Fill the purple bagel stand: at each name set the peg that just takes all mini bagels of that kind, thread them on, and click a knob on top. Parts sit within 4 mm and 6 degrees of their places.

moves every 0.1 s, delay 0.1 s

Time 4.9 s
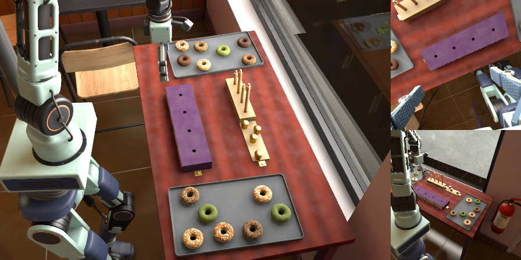C550 R473715498500600500502500400138e418601446

hold
B500502500
B501506500
B502511500
B503517500
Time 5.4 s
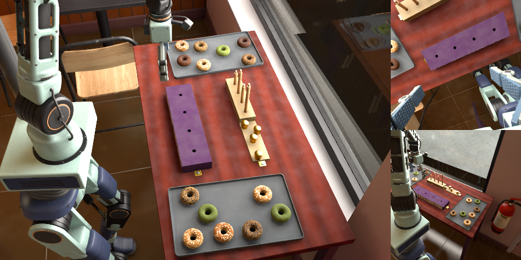C550 R473715500500600501502501400138e418601447

B504522500
B505526500
B506530501
B506533501
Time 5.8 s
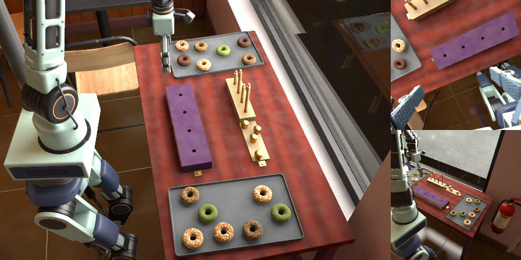C550 R475715510500600501502501400138e420601456

B507535500
B507535500
B507536500
B506535501
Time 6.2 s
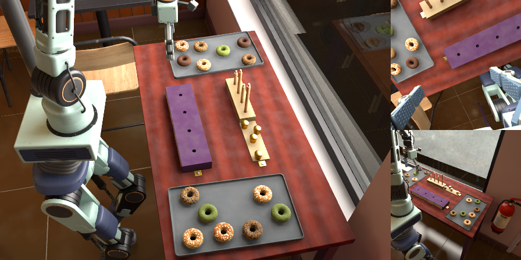C550 R477715526500600500503500400138e422601471

B506533501
B506531500
B506528500
B504524500
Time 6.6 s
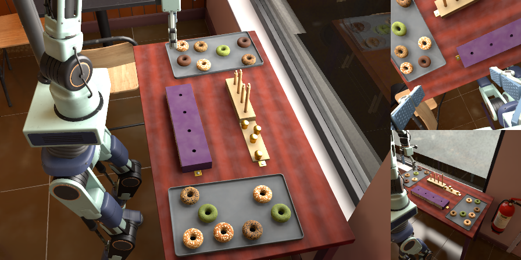C550 R480715540500600500503500400138e424602485

B503519500
B502513500
B502508500
hold
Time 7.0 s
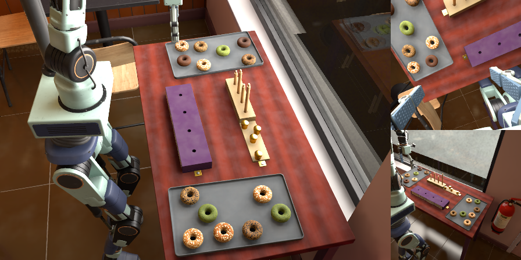C550 R481715548500600500503500400138e426602494

hold
hold
hold
hold
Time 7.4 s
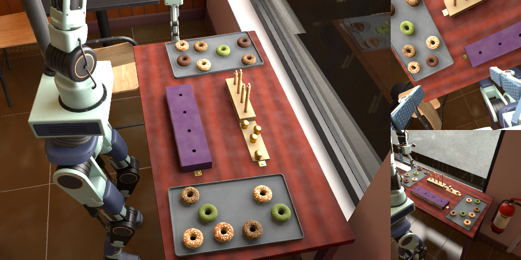C550 R481715548500600500503500400138e426602495

R506501495500503500460
R513502489500506500460
R523503482500510500460
R531504477500513500460
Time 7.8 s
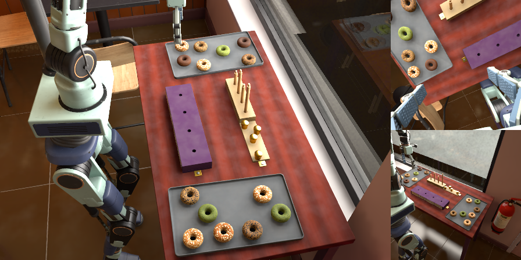C550 R485716545500600500497500400125e427602495

R536504472500516500460
R538505469500517500460
R539505469500517500460
R539505469500517500460
